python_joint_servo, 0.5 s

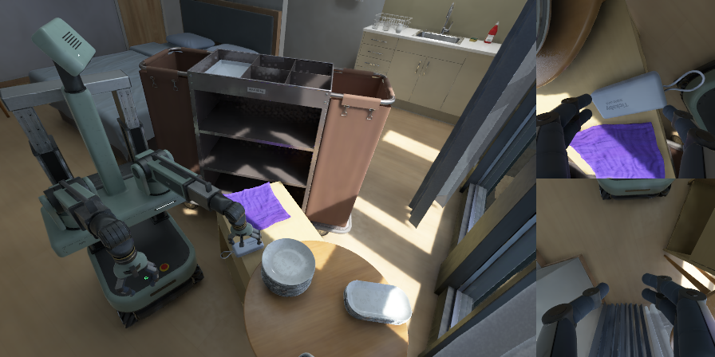R joints -9 111 104 0 -105 -81, 561 -91 749, 10 1 -99, 0 100 1, 45, tips 0 -32 145, 12 30 147, -12 30 147. L joints 12 96 102 -15 -95 39, 549 336 622, -4 25 -97, -62 -77 -18, 98, tips 0 61 146, 12 -54 147, -12 -55 147. Torso joints 298. Camera 1126 -104 1594, -56 52 -64, 65 76 6
right.servo_j([-0.153, 1.931, 0.104, -0.001, -1.825, -1.420])
right.gripper.move(0.045)
right.move_thumb(0.000, -0.032, 0.145)
right.move_index(0.012, 0.030, 0.147)
right.move_middle(-0.012, 0.030, 0.147)
left.servo_j([0.201, 1.668, 0.102, -0.261, -1.653, 0.684])
left.gripper.move(0.098)
left.move_thumb(0.000, 0.061, 0.146)
left.move_index(0.012, -0.054, 0.147)
left.move_middle(-0.012, -0.055, 0.147)
torso.move(0.298)

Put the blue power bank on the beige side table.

right.gripper.move(0.044)
right.move_thumb(0.000, -0.032, 0.146)
right.move_index(0.012, 0.031, 0.147)
left.servo_j([0.045, 1.626, 0.077, -0.538, -1.615, 0.350])
left.gripper.move(0.075)
left.move_thumb(0.000, 0.049, 0.147)
left.move_index(0.012, -0.046, 0.147)
left.move_middle(-0.012, -0.045, 0.147)
